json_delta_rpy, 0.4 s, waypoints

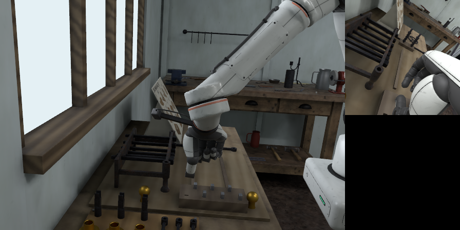R 537 70 100, 7 -10 -99, -4 -99 10, 9, tips 24 45 154, 25 89 157, 9 62 105, -14 57 94, -30 55 85. Base. Camera 476 891 481, 15 -96 -26, -98 -16 5

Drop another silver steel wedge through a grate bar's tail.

{"arm": {"position": {"x": -46.9, "y": 29.7, "z": -34.0}, "rotation": {"roll": 0.6, "pitch": -0.8, "yaw": -0.1}, "grip": 0.06, "thumb": {"thumb_x": 0.1, "thumb_y": 0.1, "thumb_z": 0.0}, "index": {"index_x": -0.7, "index_y": 0.2, "index_z": 0.7}, "middle": {"middle_x": -0.1, "middle_y": 0.1, "middle_z": 0.3}, "ring": {"ring_x": 0.0, "ring_y": 0.0, "ring_z": 0.2}, "little": {"little_x": 0.2, "little_y": 0.0, "little_z": 0.0}}, "base": {"forward": -0.1, "left": 0.0, "turn_left": 0.0}}
